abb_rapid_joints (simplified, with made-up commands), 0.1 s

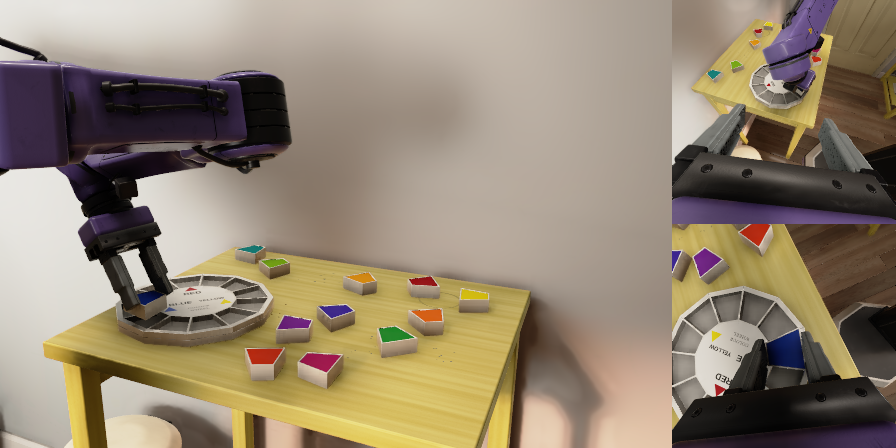R joints 87 38 76 107 31 141 131, 403 -215 59, -25 -50 -83, -90 45 0, 44. L joints 112 58 71 119 127 45 -68, 448 36 250, 4 -83 -56, -100 1 -10, 94. Torso joints 704. Camera -326 -632 382, 95 19 -27, 20 -98 0
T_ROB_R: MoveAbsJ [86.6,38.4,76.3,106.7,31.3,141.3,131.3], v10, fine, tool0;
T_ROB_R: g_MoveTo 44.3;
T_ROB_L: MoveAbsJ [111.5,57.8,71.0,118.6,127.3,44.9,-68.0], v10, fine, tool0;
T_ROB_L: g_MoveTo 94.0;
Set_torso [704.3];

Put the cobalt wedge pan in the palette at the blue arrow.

T_ROB_R: MoveAbsJ [85.3,38.2,76.4,106.2,30.8,140.5,131.8], v60, fine, tool0;
T_ROB_R: g_MoveTo 40.0;
